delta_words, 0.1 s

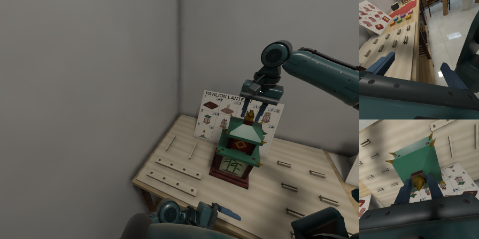R 261 286 390, -1 100 0, -84 -1 54, 38. L 154 531 93, 90 39 -21, -41 55 -73, 110. Base. Camera 628, 0 62 79, 100 0 0

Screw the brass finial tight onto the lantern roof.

R right 0 ccw 6 L right 0 B500500500
